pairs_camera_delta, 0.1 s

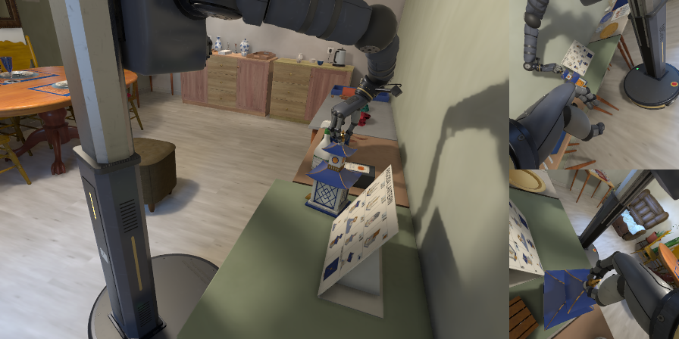R 283 -103 975, -6 89 46, -95 9 -30, 10, tips 15 34 123, 24 59 125, 6 58 124, -9 40 59, -21 40 53. L -227 -423 1213, -4 88 47, -50 -43 75, 36, tips 15 -21 124, 24 -72 125, 6 -72 125, -10 -40 66, -22 -39 59. Base. Camera 607, 6 -88 -47

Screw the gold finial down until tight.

R: position x=+0 y=+2 z=+0 rotation rx=-1.1 ry=+19.3 rz=+10.6 grip=-10 thumb thumb_x=+3 thumb_y=+24 thumb_z=-10 index index_x=-3 index_y=-13 index_z=-5 middle middle_x=+0 middle_y=-11 middle_z=-5 ring ring_x=-1 ring_y=+1 ring_z=-2 little little_x=+0 little_y=+1 little_z=-2 | L: position x=+0 y=+0 z=+0 thumb thumb_x=+0 thumb_y=+0 thumb_z=+0 index index_x=+0 index_y=+0 index_z=+0 middle middle_x=+0 middle_y=+0 middle_z=+0 ring ring_x=+0 ring_y=+0 ring_z=+0 little little_x=+0 little_y=+0 little_z=+0 | base forward=+0 left=+0 turn_left=+0.0
